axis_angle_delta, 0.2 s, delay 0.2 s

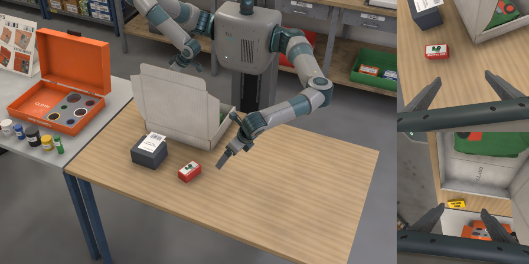R 430 -241 965, 0 -53 -85, 100 0 0, 100. L 715 203 918, -12 -41 -90, -97 24 1, 120. Base. Camera 1899 699 2183, -66 -35 -66, -45 89 -3

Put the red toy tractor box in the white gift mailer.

right position: -0.7 -1.9 0.5; rotation: -1.00 -0.02 0.00 12.0
left position: 5.7 -5.8 -1.2; rotation: 0.07 -0.19 -0.98 3.9
base: 0.0 0.0 0.0
